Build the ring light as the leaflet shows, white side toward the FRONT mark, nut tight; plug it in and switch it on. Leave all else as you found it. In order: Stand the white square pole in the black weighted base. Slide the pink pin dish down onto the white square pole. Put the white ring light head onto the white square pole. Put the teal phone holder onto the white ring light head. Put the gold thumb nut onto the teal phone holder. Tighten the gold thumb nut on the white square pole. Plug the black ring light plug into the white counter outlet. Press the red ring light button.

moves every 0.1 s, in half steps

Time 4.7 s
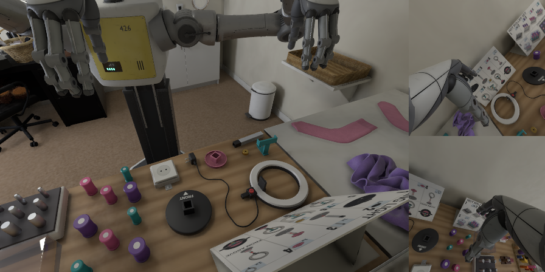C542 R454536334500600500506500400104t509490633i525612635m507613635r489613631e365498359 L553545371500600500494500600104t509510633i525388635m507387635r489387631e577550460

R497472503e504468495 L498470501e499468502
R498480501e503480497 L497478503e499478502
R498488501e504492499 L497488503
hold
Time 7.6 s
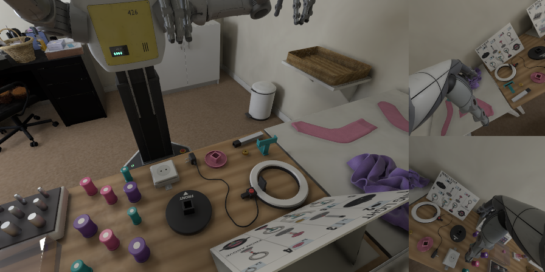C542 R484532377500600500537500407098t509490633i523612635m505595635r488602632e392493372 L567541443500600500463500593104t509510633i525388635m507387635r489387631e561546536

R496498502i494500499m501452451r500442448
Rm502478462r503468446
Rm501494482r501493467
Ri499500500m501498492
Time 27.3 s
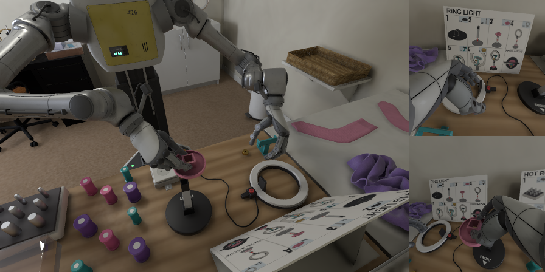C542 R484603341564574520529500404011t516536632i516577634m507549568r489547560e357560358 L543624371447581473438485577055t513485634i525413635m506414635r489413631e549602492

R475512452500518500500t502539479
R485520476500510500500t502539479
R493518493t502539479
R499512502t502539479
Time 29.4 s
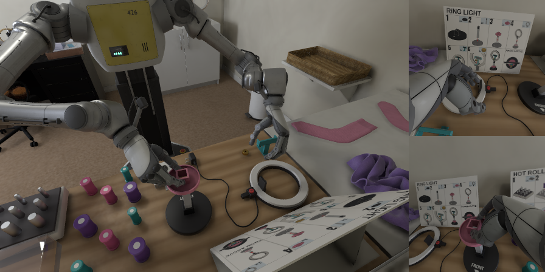C542 R481609335567574513523496403011t516536632i516577634m507549568r489547560e354564359 L543624371447581473438485577055t513485634i525413635m506414635r489413631e549602492

R497504505495498497500t499539479
R498506503t499539479
R498508503500500500500t499539479
R499508502t499538479
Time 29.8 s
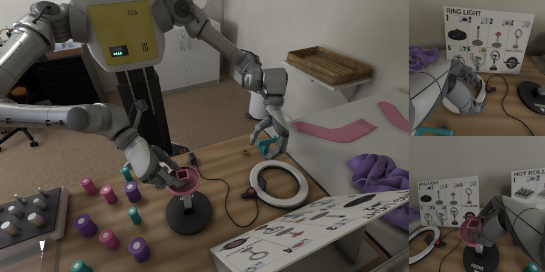C542 R481611335567573512524493403011t516536632i516577634m507549568r489547560e354566360 L543624371447581473438485577055t513485634i525413635m506414635r489413631e549602492

R497510501t499538479
R496510502t499538479
R496508502t499538480i511439463
R497508501t499538480
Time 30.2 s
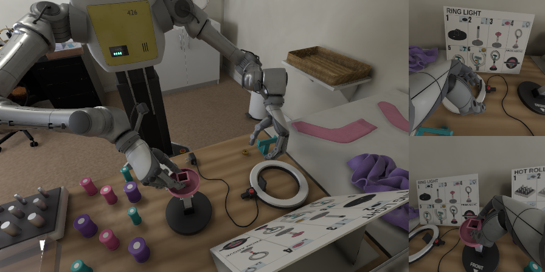C542 R481613335567573512524493403011t516536632i517577634m507549568r489547560e354568360 L543624371447581473438485577055t513485634i525413635m506414635r489413631e549602492

R497508501t499538480
R498508503t498538480
R498506503t498538480
Rt498538480
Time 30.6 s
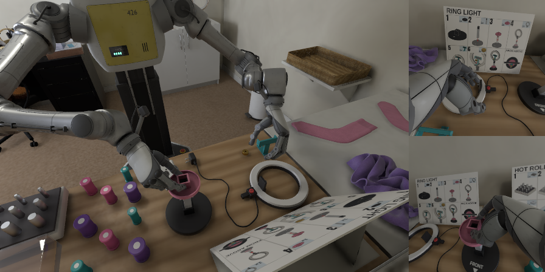C542 R481615335567573512524494403011t516536632i517577634m507549568r489547560e354569361 L543624371447581473438485577055t513485634i525413635m506414635r489413631e549602492

Rt498538480
Rt498538480
Rt498538480
R497506501t498538480
R497522501t498538480
R499540502t497538480
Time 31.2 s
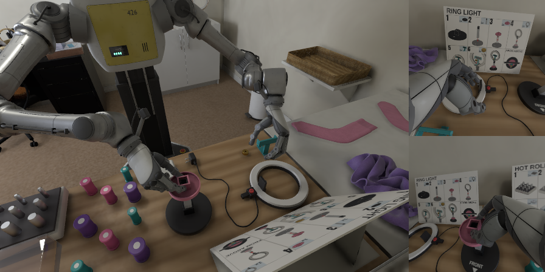C542 R481618335567573512524494403011t516536632i517577634m507549568r489547560e354570361 L543624371447581473438485577055t513485634i525413635m506414635r489413631e549602492

R498556503t497538480
R496564502t497538480
R497566501t497538480
R496560502t497538480
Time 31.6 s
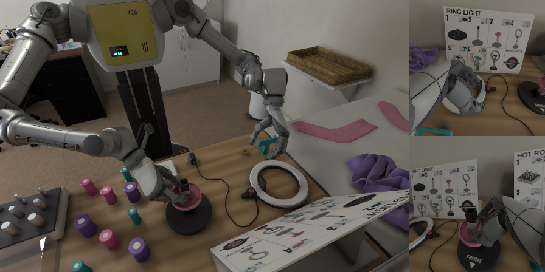C542 R481632335567573512524494403011t516536632i517577634m507549568r489547560e356578364 L543624371447581473438485577055t513485634i525413635m506414635r489413631e549602492

R496548502t497538480
R496534502t497538480
R497520501t497538480
R497508501t497538480
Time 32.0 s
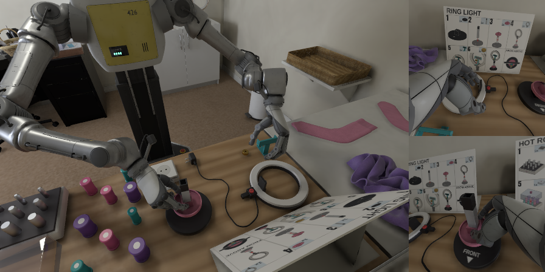C542 R481640335567573512524494403011t516536632i517577634m507549568r489547560e357583366 L543624371447581473438485577055t513485634i525413635m506414635r489413631e549602492

Rt497538480
Rt497538480
Rt497538480
Rt497538480
Rt497520492i505464488 L497500501502498497500
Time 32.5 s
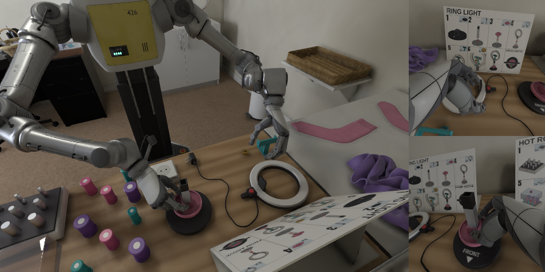C542 R481640335567573512524494403011t516536632i517577634m507549568r489547560e357584366 L543624371448581473438485577055t513485634i525413635m506414635r489413631e549602492

R494496501t500501500i500499500 L496504499506496492500
Rt500500499i501501500 L493510500509494487500
Rt500502499i501503500 L493516500513490480500
Rt500501499i501501500 L493518500517488475500
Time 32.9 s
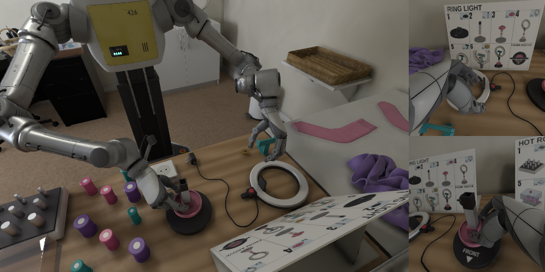C542 R480640335567573512524493403015t516533632i516579635m507549568r489547560e356583366 L543628371459588477432487572055t513485634i525413635m506414635r489413631e548603489

R496496499i501501500 L493520500519486472500
R491492499t499496500i500505500m500500501 L491522499522486471500
R484484499t498486501i500511500m500499506r500498505 L492522497522486471500
R473470497t497480502i500513501 L492524497520486470500
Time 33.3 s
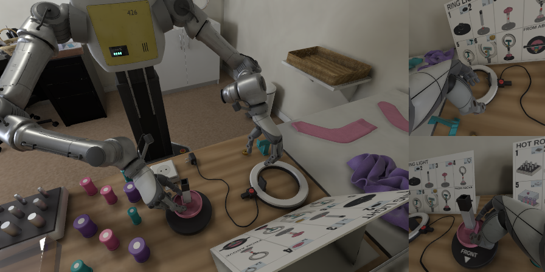C542 R478638334567573512524493403026t515526632i517587635m507548571r489546563e355582366 L543633371481597488422492562055t513485634i525413635m506414635r489413631e546604481

R460454495501500498500t497483502i500510501m500500506r500499506 L491528499520486470500
R448440492503500492500m500500506r500499506 L493534500518488473500
R439430490504500486500i499500500m500499506r500499505 L493540500516490479500e484504463
R437424487506498480500i500498500r500499504 L496542499512494486500
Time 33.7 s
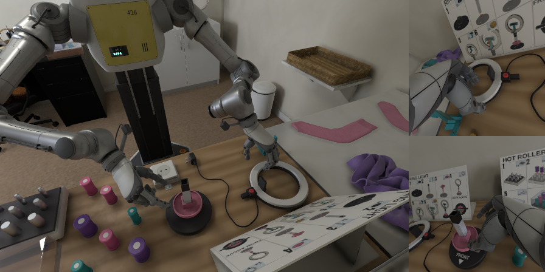C542 R467624332572568513523494403042t512512634i516594636m507547579r489544570e343575365 L543642371498600500416499555055t513485634i525413635m506414635r489413631e543605472

R438422485509498472500i500497500r500499502 L497536501
R441422484511498469500i500497500m500500501 L499524502
R444424487512498467500i500497500 L499510504
R447426486512498465500
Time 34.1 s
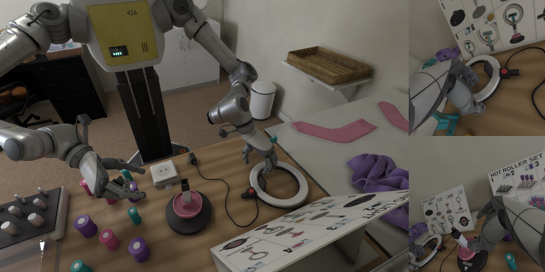C542 R455607329585549518523496403041t512512634i516590636m507547580r489543571e327567367 L543646371500600501416499555055t513485634i525413635m506414635r489413631e541606472

R447426486513500463500
R447428486512500465500 L500498500
R447428486512498465500
R451432487511498466500
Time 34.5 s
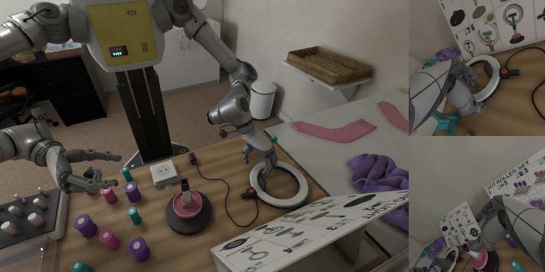C542 R444591325595525521522499403040t512512634i516590636m507547580r489543571e316556370 L543646371500600501416499555055t513485634i525413635m506414635r489413631e541606472

R459442489509500472500
R470456492507500478500
R479468496506498484500
R488480499502498489500
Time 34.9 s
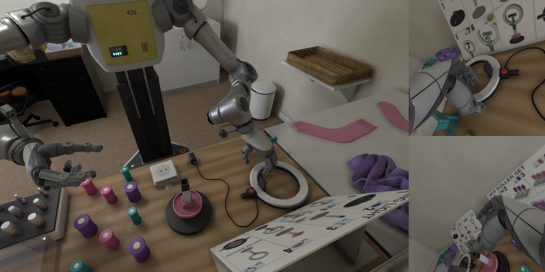C542 R438581323597510523523500403040t512512634i516590636m507547580r489543571e312549372 L542646371500600501416499555055t513485634i525413635m506414635r489413631e541606472

R496490502
hold
hold
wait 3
R502500504 L502498504
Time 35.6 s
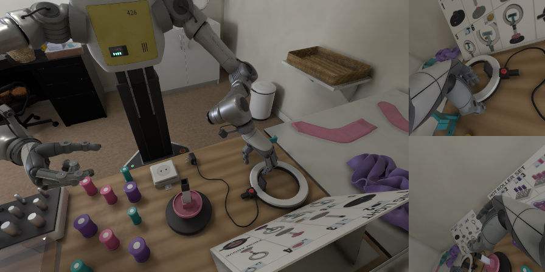C542 R438581323597509523523500403040t512512634i516590636m507547580r489543571e311549372 L543646371500600501416499555055t513485634i525413635m506414635r489413631e541606472

hold
hold
hold
L501518503t501496500i500503500m500503500r500503500
L501536503t501493500i500507500m500507500r500507500
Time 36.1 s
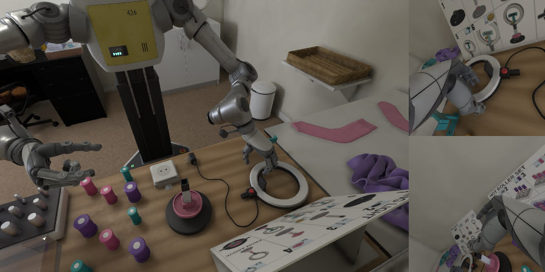C542 R438581323597509523523500403040t512512634i516590636m507547580r489543571e312550372 L543648371500600501416499555054t513484634i525414635m506414635r489413631e541607472

L499538504500498500500t502490500i500510500m500510500r500510500
L501530506t502489500i500511500m500511500r500511500
L501518503498500499500t502490500i500511500m500511500r500511500
L501508503t501491500i500511500m500511500r500499500
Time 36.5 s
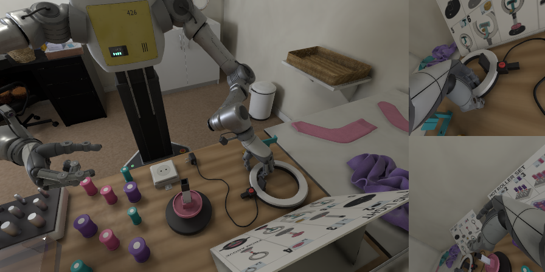C542 R438581323597509523523500403040t512512634i516590636m507547580r489543571e312550372 L543654372500600501416500554029t515472634i525426635m506427635r489425631e539609473

Lt501492500i500505500m500505500
Lt499503500i500505500m500501500
Lt502482494i499511496m500506497r500503499
Lt504462483i497522491m500513494r500506499
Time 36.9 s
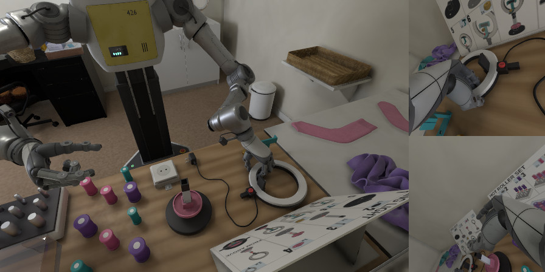C542 R438581323597509523523500403040t512512634i516590636m507547580r489543571e312550372 L543655372500600501416500554023t515470634i525432636m506431635r489422631e539609473

Lt508447469i496529485m499517492r500508498
Lt507449471r500507499
Lt507449470i496531485m499518492
L499496502t507450470r500506499
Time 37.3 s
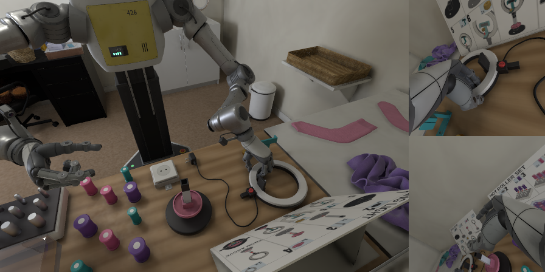C542 R438581323597509523523500403040t512512634i516590636m507547580r489543571e312550372 L543655372500600501416500554019t516467633i526432635m506432635r489426631e539610473

R501498503 L499486502t507450470r500507498
L499470502t507452473i495529487m499517493
L500446500499502497500t506455476i495528488e515478488
L499428497497504493500t505458478i496527488m499516493r500506499e521472487
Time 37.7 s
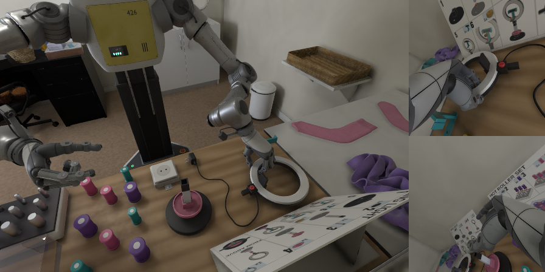C542 R438581323597509523523500403040t512512634i516590636m507547580r489543571e312550372 L543647371502600500416501555019t516467633i526432636m506431636r489426631e540607473

L493424493492510487500t505460481i496526489
L491430489489516481500t504463483i497524490m500514494r500505499
L488444485488520478500t504463483i502528489m500515494r500503499
L488458485489520476500t504463483i497526489
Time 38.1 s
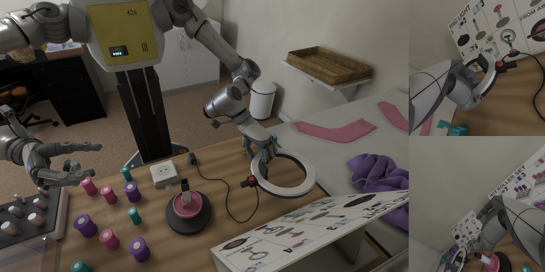C542 R438581323597509523523500403040t512512634i516590636m507547580r489543571e312550372 L541634368515599492425517564019t516467633i526431636m507431636r490427631e544603472

L487462487488520478500t504464484i498525489m499515493
L487464487487520477500t504464485i496522491m499514494
L486462486487520477500t503466485m500513494r499504499
L486462486487520477500t503465485
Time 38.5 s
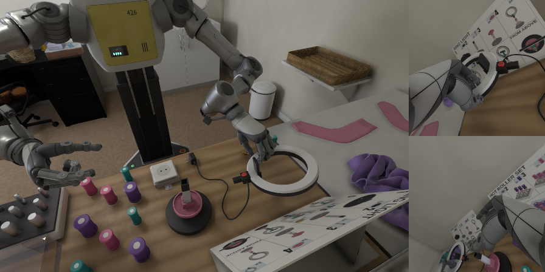C542 R438581323597509523523500403040t512512634i516590636m507547580r489543571e312550372 L539626364530593480440535572020t516468633i526432636m507431636r489427631e546601472

L486462486487520477500t503465485e513484502
L484462484486520478500t504463483i496523490m499514494r499505499e513482502
L483462486487520479500t504462483i496524490
L483462486488520478500t504462483r500506498
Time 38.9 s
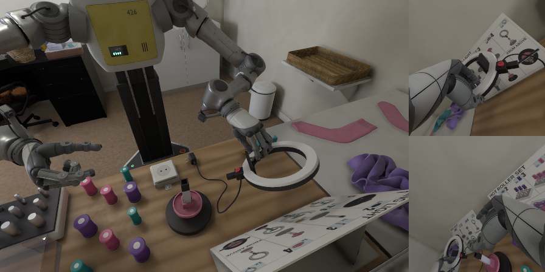C542 R438581323597509523523500403040t512512634i516590636m507547580r489543571e312550372 L536618360541585467458550576020t516468633i526432636m507431636r489427631e548598473

L481460485487520477500t504461482
L481458485486520478500t504461482
L480460487486520478500t504462483
L480460487487520477500t504462483
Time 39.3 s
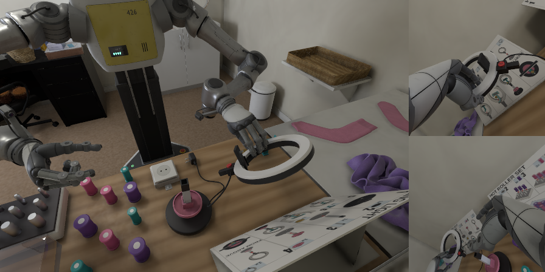C542 R438581323597509523523500403040t512512634i516590636m507547580r489543571e312550372 L532609355549573453479562575020t516468633i526432636m507431636r490426631e550595473

L478460486488520478500t504463483e512482496
L478462486488520478500t504463484r499505499e512480496
L478464486486520478500t504463484i496523490
L477468487486522478500t504463484
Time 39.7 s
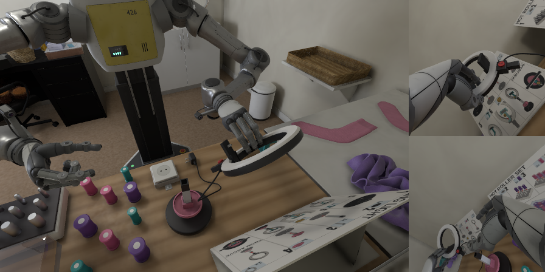C542 R438581323597509523523500403040t512512634i516590636m507547580r489543571e312550372 L528601351552560439502570571020t516468634i527433636m507432636r489426631e552592472

L474470488487522479500t504463484r500506498
L475472488487520479500t504463484
L474476488486520478500t505463484
L475478488487520477500t505463484m499513494
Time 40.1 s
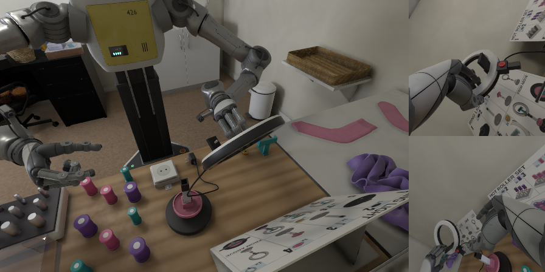C542 R438581323597509523523500403040t512512634i516590636m507547580r489543571e312550372 L522595347551545427525574562020t515468634i527433635m507432636r490426631e553590472

L472478488488520478500t505463484i495521491r499505499e506488492
L471478490487520479500t505463484e506486492
L471478490486522478500t505462483i495522491e503488492
L471480490487522479500t505461482i496523490e502490489
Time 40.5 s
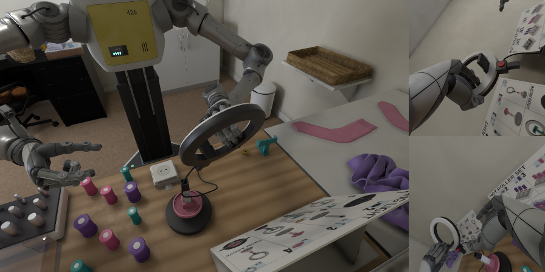C542 R438581323597509523523500403040t512512634i516590636m507547580r489543571e312550372 L515590344546529416547573550020t515468634i524433635m507432635r489427631e554587471

L470480492487520479500t506460481i497524490m499514494r500506498e502488487
L468478491488520478500t506459480i498525489
L468478491488520478500t506457479
L467480492487522479500t506458480
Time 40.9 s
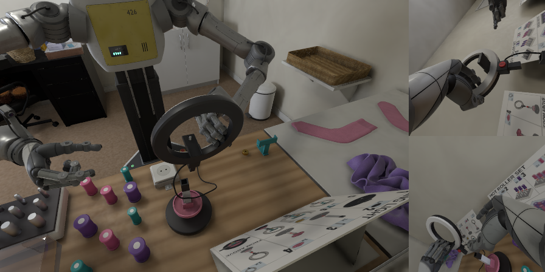C542 R438581323597509523523500403040t512512634i516590636m507547580r489543571e312550372 L507585341536514408565567536019t515469634i528434635m508432635r490426631e555584469

L466484494487522479500t506459481i494523490m498514494r499505499
L467490495489520481500t506461482i494521491m498513494
L474504495489516483500t505463484i495520492m498512495
L481516497493512488500t505463484
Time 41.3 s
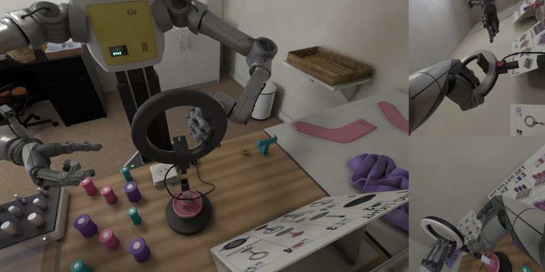C542 R438581323597509523523500403040t512512634i516590636m507547580r489543571e312550372 L501586340525502403578558521020t515469634i523433635m506432635r489428631e556579465

L487522501497508493500t506461483i498522491m500512495
L496518502t505461483
Lt505461483
L501500503t505461483r500504499
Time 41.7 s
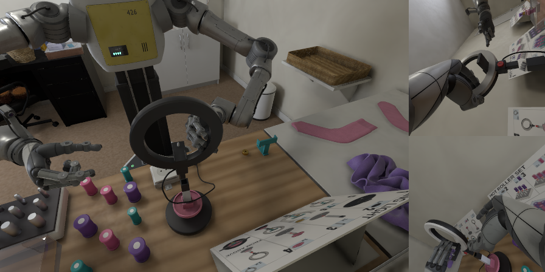C542 R438581323597509523523500403040t512512634i516590636m507547580r489543571e312550372 L500589339523500403580557519020t515469634i522433635m507432635r489428631e555579463

Lt505461483
Lt505461483
L499498502t505461483
L499502502498500499500t505461483
L499504502498500496500t505461483
L500506500496500495500t505461483
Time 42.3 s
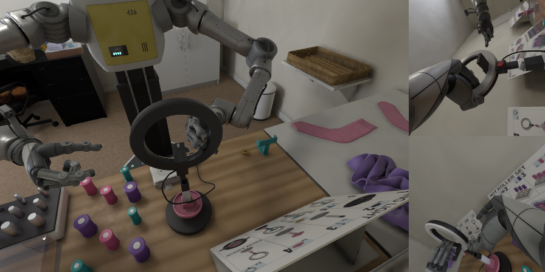C542 R438581323597509523523500403040t512512634i516590636m507547580r489543571e312550372 L500590339523500403581555519020t515469634i522433635m507432635r489428631e555579463

L498508499496500495500t505461483
L497508501t505461483
L499506502t504462483
L499508504t504462483
